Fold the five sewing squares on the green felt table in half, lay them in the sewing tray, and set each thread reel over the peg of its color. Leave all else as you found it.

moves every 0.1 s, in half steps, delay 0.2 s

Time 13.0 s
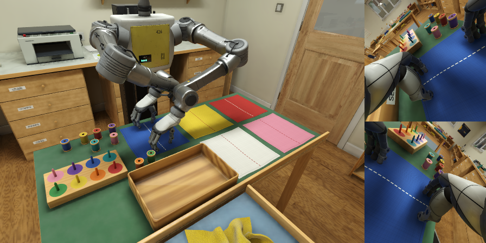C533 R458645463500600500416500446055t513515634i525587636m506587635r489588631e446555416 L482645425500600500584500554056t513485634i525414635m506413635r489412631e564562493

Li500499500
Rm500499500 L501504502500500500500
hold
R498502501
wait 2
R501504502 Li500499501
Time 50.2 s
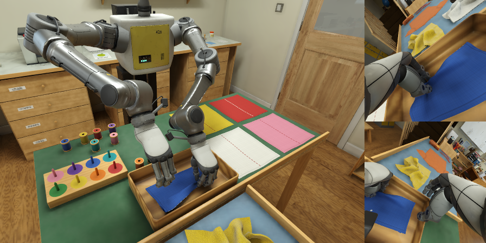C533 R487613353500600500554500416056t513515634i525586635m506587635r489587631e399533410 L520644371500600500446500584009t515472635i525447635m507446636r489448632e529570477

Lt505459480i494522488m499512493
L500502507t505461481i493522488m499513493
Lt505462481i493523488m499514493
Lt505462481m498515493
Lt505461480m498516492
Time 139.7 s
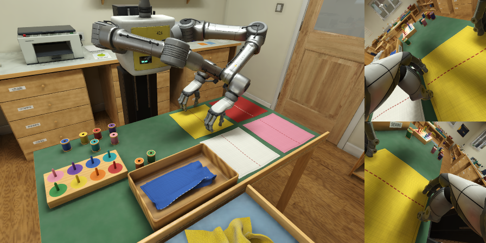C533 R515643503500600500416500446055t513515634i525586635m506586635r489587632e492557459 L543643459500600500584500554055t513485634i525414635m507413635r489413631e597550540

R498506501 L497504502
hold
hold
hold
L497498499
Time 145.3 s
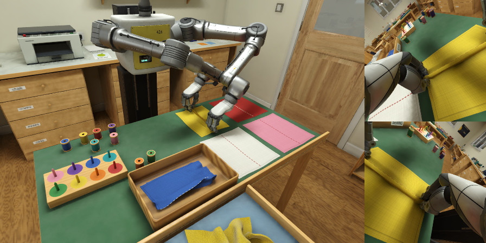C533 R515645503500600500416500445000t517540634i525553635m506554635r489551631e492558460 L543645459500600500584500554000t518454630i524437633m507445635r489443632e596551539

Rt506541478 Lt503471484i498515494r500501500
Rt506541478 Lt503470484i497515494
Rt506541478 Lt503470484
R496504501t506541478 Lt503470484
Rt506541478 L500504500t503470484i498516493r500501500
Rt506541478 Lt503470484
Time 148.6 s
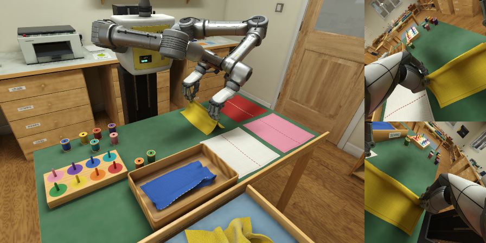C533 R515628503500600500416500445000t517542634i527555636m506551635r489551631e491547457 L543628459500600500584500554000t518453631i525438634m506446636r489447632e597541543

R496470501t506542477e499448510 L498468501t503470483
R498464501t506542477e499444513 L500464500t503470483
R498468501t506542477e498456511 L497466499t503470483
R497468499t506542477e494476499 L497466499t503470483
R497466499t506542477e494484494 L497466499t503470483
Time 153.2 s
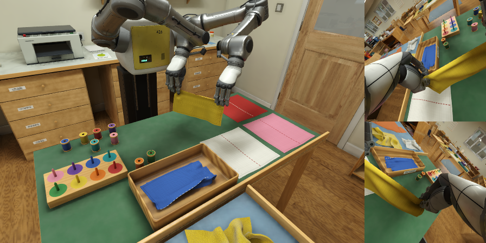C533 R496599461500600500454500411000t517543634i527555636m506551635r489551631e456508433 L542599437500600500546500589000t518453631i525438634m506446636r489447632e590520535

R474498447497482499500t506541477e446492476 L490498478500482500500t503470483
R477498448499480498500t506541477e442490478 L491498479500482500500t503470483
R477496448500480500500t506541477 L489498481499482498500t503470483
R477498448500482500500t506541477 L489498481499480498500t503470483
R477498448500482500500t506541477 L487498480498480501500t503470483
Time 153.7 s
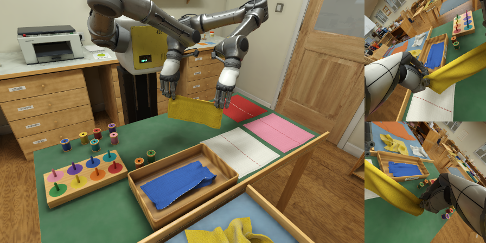C533 R490599448500600500469500405000t517543634i527555636m506551635r489551631e441506426 L540598431500600500531500595000t518453631i525438634m506446636r489447632e588522530

R479498447498482501500t506541477 L488498482500482500500t503470483
R479498447498482501500t506541477 L488498482500482500500t503470483
R479500447500482500500t506541477 L485498481500482500500t503470483
R479500447499480498500t506541477 L486498483499482498500t503470484
R479498447499480498500t506541477 L485498481499482498500t503470484
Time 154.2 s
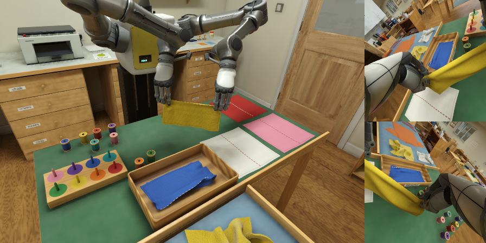C533 R485598432500600500487500401000t517543634i527555636m506551635r489551631e422506420 L537598425500600500512500599000t518453631i525438634m506446636r489447632e585524523

R479498447500480500500t506541477 L483498482498480501500t503470483e484504472
R481500446500482500500t506541477 L483500482498480501500t503470483i497518493
R481500446497482499500t506541477 L484498484499482498500t503470483
R483500446497480499500t506541477 L483498482499482498500t503470482i497518492
R483498446500480500500t506541477 L482498483500480500500t504469483r500501500
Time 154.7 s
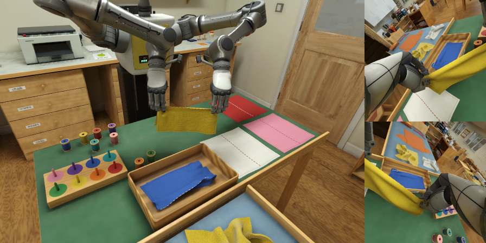C533 R481599418500600501504501400000t517543634i527555636m506551635r489551631e406508418 L533598420500600500495500600000t518452631i525438634m506446636r489447632e581525516

R483498446500480500500t506541477e448508501 L482500483500480500500t504469483
R483500446499482498500t506541477e452508501 L481500482500482500500t504469482
R485500445499482498500t506541477 L481498482500482500500t504469482
R485498445499480498500t506541477 L479498483499480498500t504469482
R485498445500480500500t506541477 L479498483499480498500t504469482
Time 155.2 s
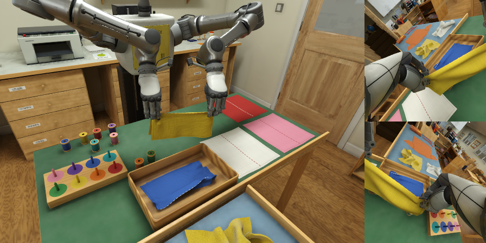C533 R477599405500600500520500402000t517543634i527555636m506551635r489551631e395509419 L529598415500600500480500598000t518452631i526438634m506446636r489448632e577526510

R485498445500480500500t506541477 L479498483500482500500t504469482
R488500446499480498500t506541477 L478498481500480500500t504469482
R489500445499480498500t506541477 L478500481500480500500t504469482
R489502445499482498500t506541477 L479500480499482498500t504469482
R492502445499482498500t506541477 L480502477499482498500t504469482e461502466
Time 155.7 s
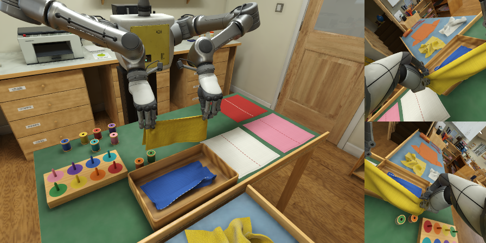C533 R474599391500600501537501407000t517543634i527555636m506551635r489551631e384513419 L523598410500600500463500593000t518452631i526439634m506446636r489448632e569526501

R493508447497484499500t506541477 L483508475500484500500t504469482
R494514448497486499500t506541477 L487514473500486500500t504469482
R497528456500490500500t506541477 L492528477498490501500t504469482
R498540468500494500500t506541477e516524487 L495538482497494499500t504469482
R501544483499496498500t506541477e517520489 L501542490t504469482
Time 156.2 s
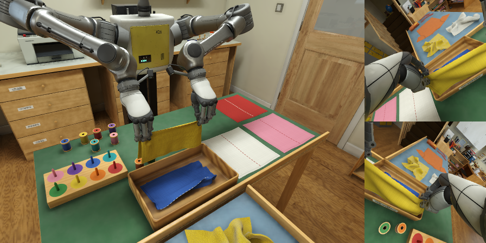C533 R473601376500600500551500414000t517543634i527555636m506551635r489551631e381518418 L518601403500600501449499586000t518452631i526439634m506446636r489448632e560528493

R500538493t506541477 L501540497t504469482
R499530498t506541477 L501530502t504469482
R497522499t506541477 L501522504500500500500t504469482
R500510500t506541477 L502512503t504469482
Rt506541477 Lt504469482
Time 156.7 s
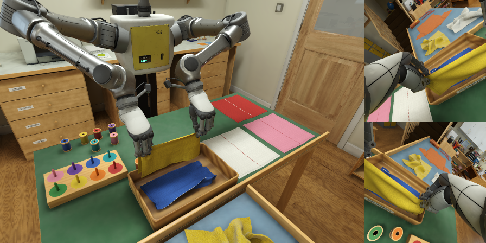C533 R473611372500600501554500416000t517543634i527555636m506551635r489551631e383522416 L517611399500600500446500584000t518452631i526439634m506446636r489448632e558535490

Rt506541477 Lt504469482
Rt506541477 Lt504469482
Rt506541477 Lt504469482
Rt506541477 Lt504469482
Rt506541477 Lt504469482
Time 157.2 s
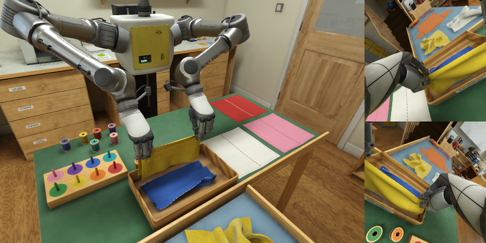C533 R473613371501600500554500416000t517543634i527555636m506551635r489551631e384523416 L517612399500600500446500584000t518452631i526439634m506446636r489448632e557536489

Rt506541477 Lt504469482
Rt506541477 Lt504469482
Rt506541477 Lt504469482
Rt506541477 Lt504469482
R499500503t506541477 Lt504469482
R501502502t506541477 L502500503t504469482
R503504501501500502500t506541477 L504504502t504469482
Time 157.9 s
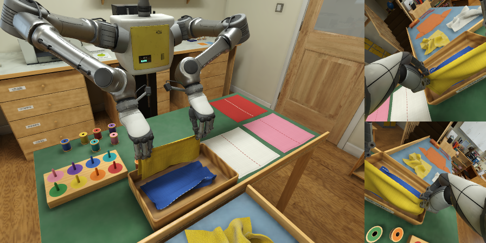C533 R473613371501600500554500416000t517543634i527555636m506551635r489551631e384523416 L517612399500600500446500584000t518452631i526439634m506446636r489448632e557536489

R503508498t506541477 L507510500501500502500t504469482
R505512497502498503500t506541477 L509514499502498503500t504469482
R507516493t506541477 L511516498t504469482e494508494
R509516492502500503500t506541477 L511516495502500503500t504469482e493510493
R509514492502500503500t506541477 L512514492504500502500t504469482
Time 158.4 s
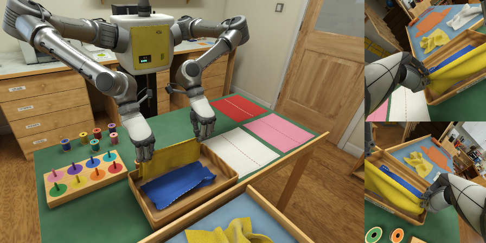C533 R474615370499600502554502416000t517543634i527555636m506551635r489551631e386524415 L518615398499600501446498584000t518452631i526439634m506446636r489448632e557538489

R509512489502500503500t506541477 L512514492504500502500t504469482
R510512486t506541477 L512512489t504469482
R509510484504500502500t506541477 L513510487502500503500t504469482
R509508484504500502500t506541477 L513508484504500502500t504469482
R511508483504500502500t506541477 L514508486504500502500t504469482
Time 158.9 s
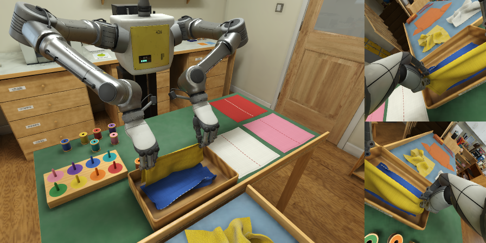C533 R477620367497600504554505416000t517543634i527555636m506551635r489551631e391527413 L521619395497600504446495584000t518452631i526439634m506446636r489448632e556540488

R511508483t506541477 L513508487t504469482
R512506485501500502500t506541477 L513508487501500502500t504469482
R510508486502500503500t506541477 L513508487504500502500t504469482
R510510486t506541477 L513508487t504469482
R508508487503500501500t506541477 L511510488501500502500t504469482
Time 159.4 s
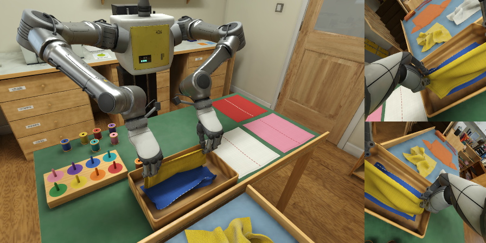C533 R479622362495600508554510416000t517543634i527555636m506551635r489551631e395531411 L524622391495600507446491584000t518452631i526439634m506446636r489448632e554544486

R507506488503500501500t506541477 L511508491501500502500t504469482
R504504492t506541477 L507504496t504469482
R502502496t506541477 L506502498t504469482
Rt506541477 L504500502500500500500t504469482
Rt506541477 Lt504469482
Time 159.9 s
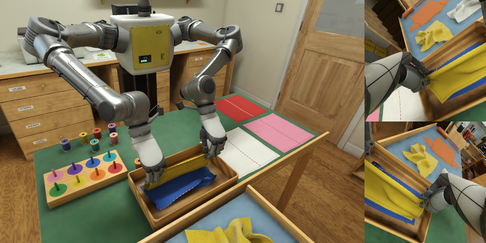C533 R481625359493599510554512417000t517543634i527555636m506551635r489551631e399535410 L525624387493599510446488583000t518452631i526439634m506446636r489448632e551547484

Rt506541477 Lt504469482
Rt506541477 Lt504469482
R501496502t506541477 L502498503t504469482
R502498499t506541477 L504500499t504469482
R502500496501500502500t506541477 L506502498501500502500t504469482
R506504494t506541477 L507504496t504469482
R508506490501500502500t506541477 L510508493503500501500t504469482
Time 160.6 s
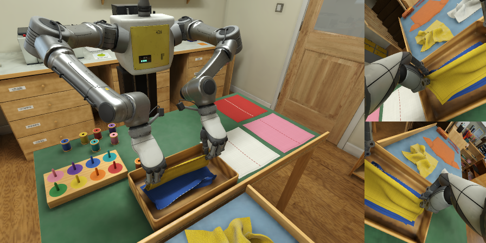C533 R482625358493599511554513416000t517543634i527555636m506551635r489551631e400536410 L526625387493599510446488583000t518452631i526439634m506446636r489448632e550548484

R508506487501500502500t506541477 L511510491503500501500t504469482
R508508487502498503500t506541477 L511510491503500501500t504469482
R508510490t506541477 L511512491501500502500t504469482
R509512489501500502500t506541477 L512512489501502502500t504469482
R509512489503500501500t506541477 L511514491501502502500t504469482
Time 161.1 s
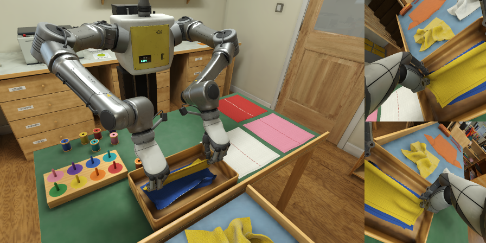C533 R484628355491599513554515417000t517543634i527555636m506551635r489551631e403539409 L528628384492599513446485583000t518452631i526439634m506446636r489448632e548550482

R507514488503500501500t506541477 L511514491503500501500t504469482
R507514488501500502500t506541477 L511514491503498501500t504469482
R508514490501500502500t506541477 L509514492501500502500t504469482
R506514491501500502500t506541477 L510514493501500502500t504469482
R506514491501500502500t506541477 L510516493501500502500t504469482
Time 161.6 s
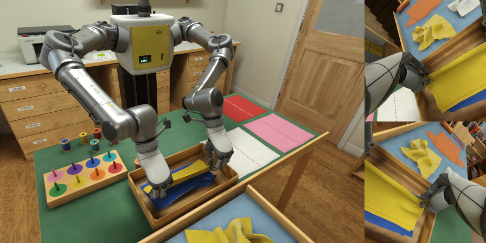C533 R486632352490598515553518418000t517543634i527555636m506551635r489551631e409546409 L530632380490598515447482583000t518452631i526439634m506446636r489448632e542556480

R506514491501500502500t506541477 L508516494501500502500t504469482
R504516492t506541477 L507516496t504469482
R504514495t506541477 L508514497502500499500t504469482
R502510496500500500500t506541477 L504512499t504469482
R502506499t506541477 L504508502500500500500t504469482
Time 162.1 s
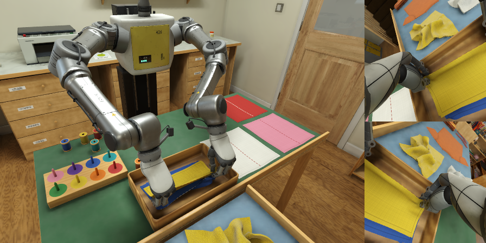C533 R488637349489598517553520418000t517543634i527555636m506551635r489551631e413550409 L532637377489598517447480582000t518452631i526439634m506446636r489448632e537561478

R502504499t506541477 L504504502t504469482
Rt506541477 Lt504469482
Rt506541477 L502498506t504469482
Rt506541477 Lt504469482
Rt506541477 Lt504469482
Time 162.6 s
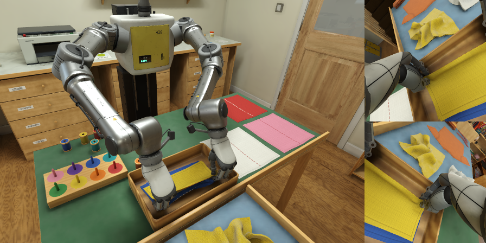C533 R488639348489598517553521418000t517543634i527555636m506551635r489551631e415553409 L533639376489598517447479582000t518452631i526439634m506446636r489448632e532564477

Rt505539478i491475487m499489493r500501501 Lt503471484i496517493m500515492r500499500
Rt503525488i495487494m500499497r500508501 Lt501484492i497509496m501505495r500493500
Rt499500497i499507500m500512499r500515501 Lt498506500i498496500m501489499r500486500
Rt498486500i499513499m500520500r500518501 Lt497518502i499490501m501485499r500482501
Rt497482501i498518500m500519501r500511499 L500496507t496522503i500490501m500484499r500489499
Ri498514499r500508499 Lt497516503m500487500r500492499
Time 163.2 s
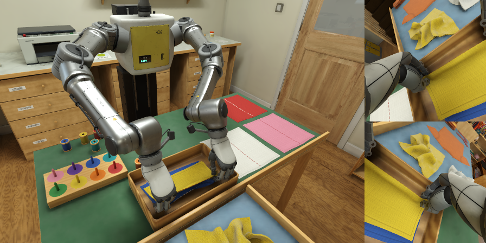C533 R488639348489598517553520418000t518545632i526559636m506559634r489562632e415553409 L533639376489598517447479582000t518454631i524436634m506440635r489438632e532564477

Rt499494501i499505500 Lt499505501m500490500
R501498502501500502500t500499500 Lm500493500
Rt500501500 Li500501500
R501498504 Lm500495501
hold
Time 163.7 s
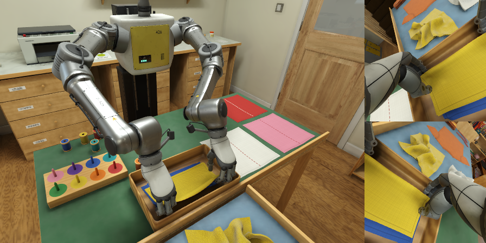C533 R488638348488598517553521418030t515528634i525573636m506574635r489573631e415553409 L532639377489598517447480582029t515472634i525427635m506426634r489427631e532564477

Rm500499500 Lm500496501
Lm500497501
hold
Rm500499500 Lm501498501
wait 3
Lm500499500
hold
hold
R503496505
Lm500499500
hold
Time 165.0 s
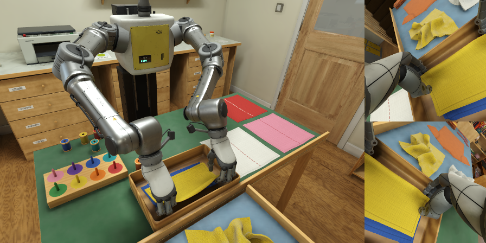C533 R488639348488598517553521418028t515529634i525573636m506573635r489573631e415553409 L533639376489598517447480582028t515472634i525428635m507426636r489427631e533564477

R499498503
Lm499500500
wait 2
R499496503499500498500t500499500i500501500m500501500r500502500 L500494507t500501500i500498500m500498500r500498500
R498494504498502497500t499496500i500504500m500505500r500505500 L499492510t499505500i500494500m500494500r500494500
R498490504498502497500t499492500i500508500m500508500r500508500 L499488510t499508500i500491500m500489500r500491500
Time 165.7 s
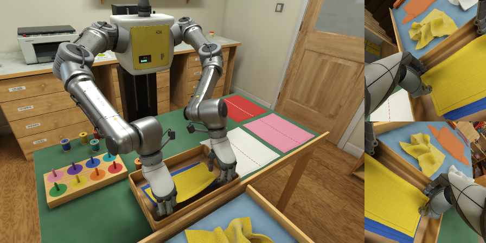C533 R489638348488598517553521418028t515528634i525573636m506573635r489573631e415553409 L533639376489598517447480582029t515472634i525427635m506427635r489427631e533564477

R499486503496500498500t498490500i500510500m500510500r500510500 L500488507497500499500t498510500i500490500m500489500r500490500e501492502
R501486502496500498500t498490500i500510500m500509500r500510500 L501486504496500498500t499509500i500491500m500492500r500491500
R503486501496500498500m500506500 L502486503496500498500
R503484501496500498500r500503500 L504484502496500498500
R504482499495500496500t500499500 L504482502493500497500
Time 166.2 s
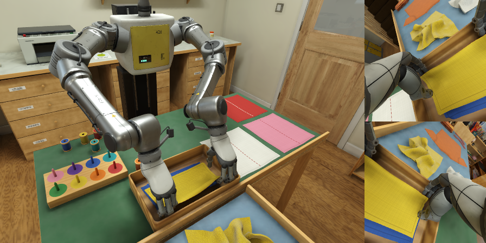C533 R488636348491598515553518417052t513517634i525585636m506585635r489586631e413551408 L533636377490598516447482583053t513483634i525415635m506414635r489414631e535561478

R503482498495500496500 L503482501493500497500
R503480498493500497500 L503482498495500496500
R503480498493500497500 L503480498495500496500
R503478498495500496500 L503478501493500497500
R503476501495500496500 L504476502493500497500
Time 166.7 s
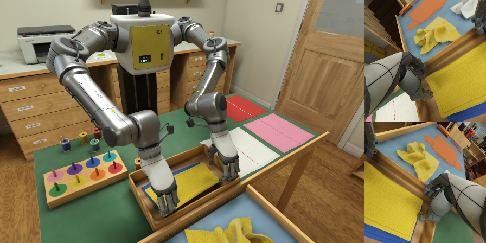C533 R490632346494599510554511416056t513515634i525587636m506586635r489587631e411548409 L534632375494599511446488584055t513485634i525413635m506413635r489413631e538558478

R502472503492500496500 L502472503493500497500
R499468506492500496500 L499468506493500497500
R496464508493500497500e492474503 L498464508495500496500
R495460511495500496500 L494462513495500496500e512470504
R493458514495500496500 L492460517493500497500
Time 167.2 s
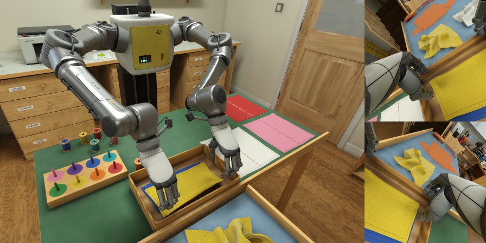C533 R490626346497600505554505416056t513515634i525587636m506586635r489587631e409544409 L534626374496600505446494584055t513485634i525413635m506413635r489413631e542554480

R490458521496500498500 L490458521493500497500
R487460523496500498500 L489460524
R488466525 L489466524499500498500
R487472523 L488474522
R489480519500500500500 L489480519
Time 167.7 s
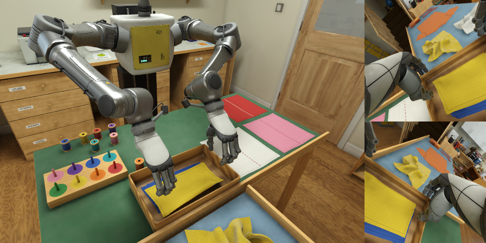C533 R487615350501600500554500416056t513515634i525587636m506587635r489587631e401533410 L532615379499600500446499584055t513485634i525413635m506413635r489413631e549543483

R493486514 L491486516
R498492511 L495492511
hold
hold
hold
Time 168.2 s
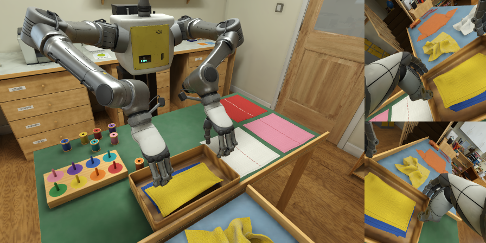C533 R485613353501600500554500416056t513515634i525587636m506587635r489587631e399530411 L530612382500600500446499584055t513485634i525413635m506413635r489413631e551541485

hold
hold
L504498507
R499496503
hold
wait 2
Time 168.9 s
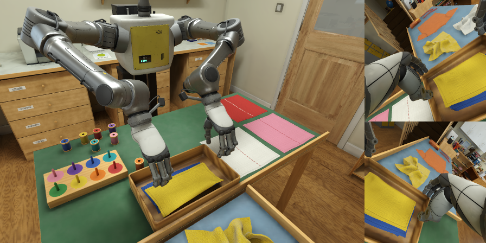C533 R485613353501600500554500416056t513515634i525587636m506587635r489587631e399530411 L530612382500600501446499584055t513485634i525413635m506413635r489413631e551540485

B503500500
B511501499
B522501498
B531502497
B536502496
B534502496
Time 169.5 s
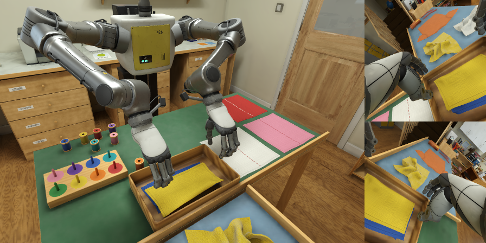C533 R487612350501600500554499416056t513515634i525587636m506587635r489587631e401530408 L532612379500600500446500584055t513485634i525413635m506413635r489413631e554541481

B526501498
B513501499
hold
hold
hold
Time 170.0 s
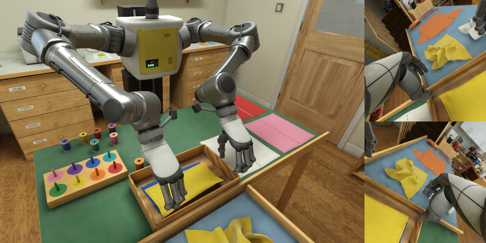C533 R494613337500600500553500415056t513515634i525587636m506587635r489587631e407529397 L539613365499600501447499585055t513485634i525413635m506413635r489413631e562540469

hold
hold
hold
hold
hold
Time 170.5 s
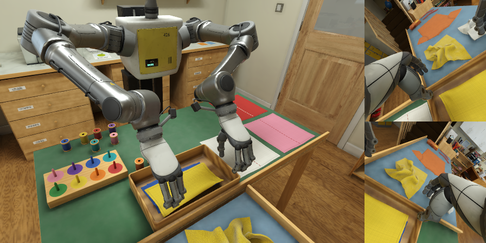C533 R494613337500600500553500415056t513515634i525587636m506587635r489587631e408530397 L539613365499600501447499585055t513485634i525413635m506413635r489413631e561541468

hold
hold
R504498514500504500500 L506498506500504500500
R509496528500508500500 L512498511500508500500
R513496544498514501500 L519496518498514501500
